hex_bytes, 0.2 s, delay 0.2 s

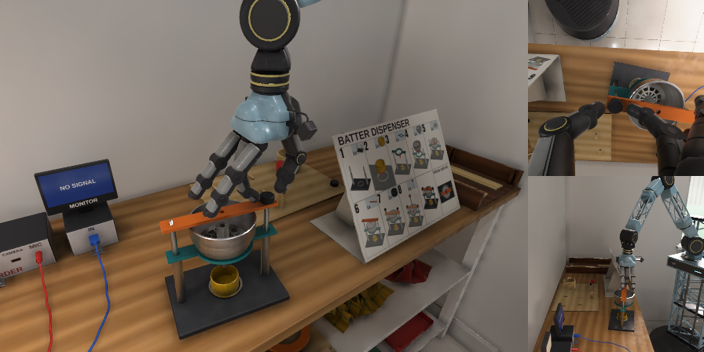R 12 291 499, 0 100 1, -84 1 -55, 35, tips 0 -30 175, 30 124 157, 0 28 178, -30 124 157. Camera 520, 1 47 88, 100 -2 0

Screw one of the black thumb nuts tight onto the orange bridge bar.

80B7FF7FF8007F935DC63800800800800800800800800800800800800
